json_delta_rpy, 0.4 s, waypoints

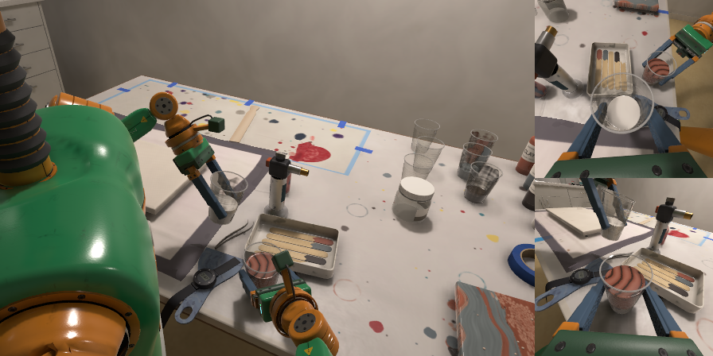R 318 153 812, 3 90 -44, 100 -3 0, 61. L 288 297 873, 41 -42 -81, -55 -82 14, 61. Camera 137 -286 1355, 31 76 -57, 94 -35 5

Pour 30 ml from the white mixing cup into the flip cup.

{"right": {"position": {"x": 0.2, "y": -0.1, "z": -0.1}, "grip": 0.74}, "left": {"position": {"x": -30.0, "y": -86.2, "z": 9.4}, "rotation": {"roll": -2.8, "pitch": 4.5, "yaw": -15.9}, "grip": 0.74}}
